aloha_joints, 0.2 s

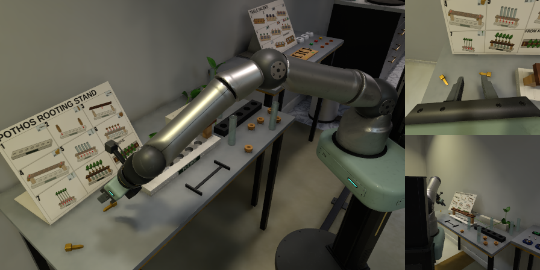R joints 4 65 20 59 -74 47 -87, 831 -28 905, 51 -45 -73, -68 -74 -2, 38. Torso joints 542. Camera 762 638 1523, -24 -79 -57, -96 29 0
[0.063, 1.132, 0.357, 1.031, -1.286, 0.816, -1.521, 0.34, 0.542]

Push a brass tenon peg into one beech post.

[0.043, 1.164, 0.328, 1.033, -1.406, 0.693, -1.507, 0.34, 0.542]
